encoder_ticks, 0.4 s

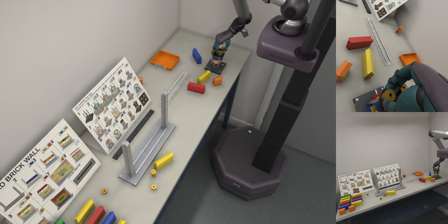R joints 4 75 -28 117 -61 -65 8, 382 -78 151, 0 0 -100, 75 66 0, 16, tips 16 31 124, 24 62 125, 6 63 125, -10 42 56, -22 42 51. Torso joints 979. Base. Camera -59 1315 1258, 33 -56 -76, -86 -51 0
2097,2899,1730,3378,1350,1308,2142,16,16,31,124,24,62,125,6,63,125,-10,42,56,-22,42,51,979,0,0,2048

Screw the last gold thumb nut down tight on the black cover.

2070,2874,1884,3503,1920,1384,2229,1,18,51,117,22,54,123,6,55,122,-11,42,56,-22,42,51,978,0,0,2048
